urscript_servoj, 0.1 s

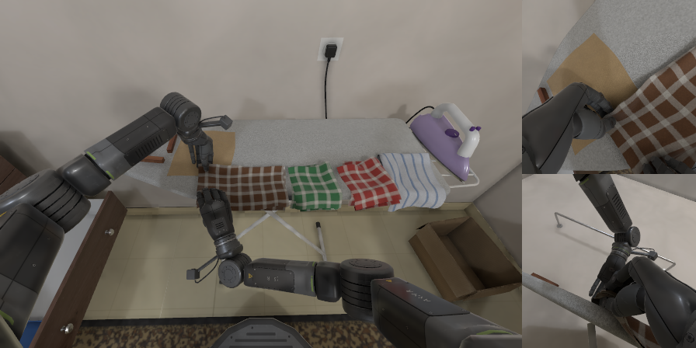R joints 35 0 -92 66 -93 -68 128, 458 168 898, 88 42 -21, 19 9 98, 0, tips 15 37 125, 22 50 126, 4 49 126, -13 47 122, -27 49 109. L joints 65 28 -65 73 56 -82 36, 558 171 905, -37 2 -93, -93 5 37, 0, tips 16 -49 122, 21 -63 125, 4 -64 124, -12 -60 122, -27 -63 109. Torso joints 346. Base. Head 0 49. Camera 76 2 1439, 65 0 -76, 0 -100 0
servoj([0.6073, 0.0027, -1.5973, 1.1462, -1.6245, -1.1874, 2.2338]) # right
rq_move(255) # right
set_thumb([0.015, 0.037, 0.125]) # right
set_index([0.022, 0.050, 0.126]) # right
set_middle([0.004, 0.049, 0.126]) # right
set_ring([-0.013, 0.047, 0.122]) # right
set_little([-0.027, 0.049, 0.109]) # right
servoj([1.1380, 0.4899, -1.1357, 1.2726, 0.9753, -1.4350, 0.6333]) # left
rq_move(255) # left
set_thumb([0.016, -0.049, 0.122]) # left
set_index([0.021, -0.063, 0.125]) # left
set_middle([0.004, -0.064, 0.124]) # left
set_ring([-0.012, -0.060, 0.122]) # left
set_little([-0.027, -0.063, 0.109]) # left
set_torso([0.346])
set_base([0.000, 0.000, 0.0000])
set_head([-0.0005, 0.8508])

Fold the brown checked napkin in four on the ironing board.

servoj([0.6045, -0.0005, -1.5989, 1.1412, -1.6265, -1.1899, 2.2349]) # right
set_thumb([0.017, 0.056, 0.119]) # right
set_index([0.020, 0.040, 0.122]) # right
set_middle([0.005, 0.043, 0.123]) # right
rq_move(254) # left
set_thumb([0.016, -0.050, 0.122]) # left
set_middle([0.004, -0.065, 0.125]) # left
set_ring([-0.013, -0.061, 0.122]) # left
set_little([-0.028, -0.063, 0.109]) # left
set_head([-0.0002, 0.8494])
